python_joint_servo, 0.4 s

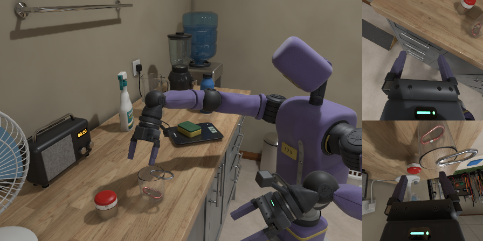R joints 106 28 -86 45 102 -72 -17, 558 -149 1040, 41 34 -85, -58 82 5, 68. L joints 67 72 -50 120 -117 52 29, 449 199 1035, 79 -30 -54, -36 -93 0, 68. Torso joints 326. Camera 743 546 1475, -38 -83 -40, -91 42 -1
right.servo_j([1.844, 0.483, -1.497, 0.788, 1.777, -1.261, -0.301])
right.gripper.move(0.068)
left.servo_j([1.165, 1.262, -0.867, 2.101, -2.035, 0.916, 0.512])
left.gripper.move(0.068)
torso.move(0.326)

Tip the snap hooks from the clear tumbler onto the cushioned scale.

right.servo_j([1.790, 0.500, -1.486, 0.796, 1.773, -1.223, -0.321])
